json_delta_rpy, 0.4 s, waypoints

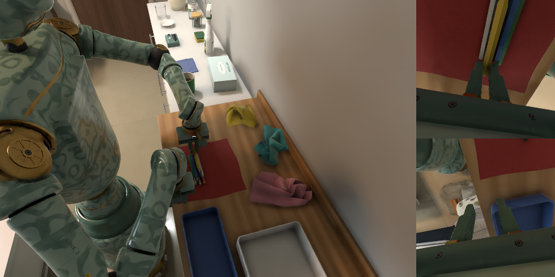R 333 -213 79, -1 1 -100, 100 4 -1, 35. L 420 12 36, -1 1 -100, -100 -4 1, 12. Base. Camera 371 -551 767, 12 63 -77, 98 -20 -1

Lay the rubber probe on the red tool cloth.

{"right": {"position": {"x": -0.2, "y": -0.1, "z": 0.0}}, "left": {"position": {"x": -0.7, "y": -1.1, "z": -7.2}, "rotation": {"roll": -0.2, "pitch": -0.1, "yaw": 0.1}, "grip": 0.00}, "base": {"forward": 0.3, "left": -0.2, "turn_left": 0.0}}
